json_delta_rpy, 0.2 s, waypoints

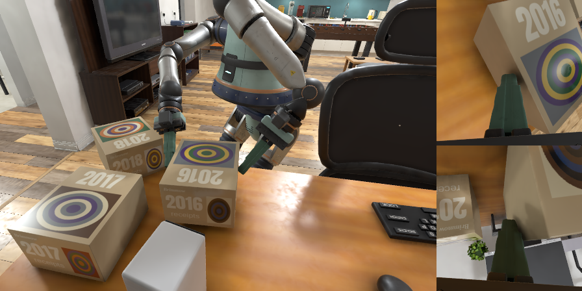R 535 283 847, 40 73 -55, -76 60 25, 0. L 394 413 854, 56 -21 -80, 37 -80 47, 0. Camera 710 755 1203, -49 -70 -52, -83 56 2

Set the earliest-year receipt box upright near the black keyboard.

{"right": {"position": {"x": -9.3, "y": 8.5, "z": 4.0}, "rotation": {"roll": 1.2, "pitch": 0.5, "yaw": 1.2}}, "left": {"position": {"x": 4.6, "y": -4.6, "z": 0.9}, "rotation": {"roll": -0.6, "pitch": -0.9, "yaw": -0.7}, "grip": 0.01}}
